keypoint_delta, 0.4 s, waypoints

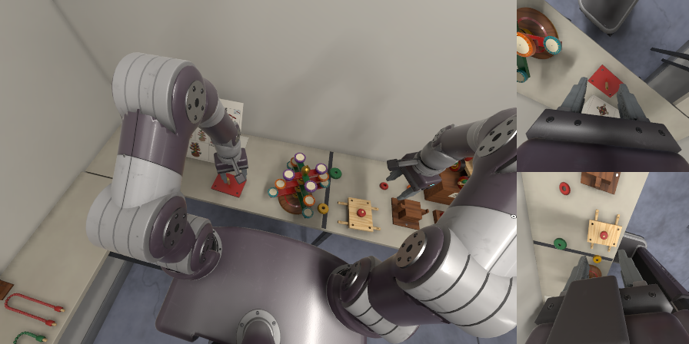R 433 600 295, 0 100 0, 20 0 -98, 56. L -82 643 357, 1 100 0, -98 1 -21, 56. Base. Camera 863, 0 86 50, 100 0 0

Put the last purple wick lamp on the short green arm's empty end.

R500500500 L499502500497498501497500501 B500500500
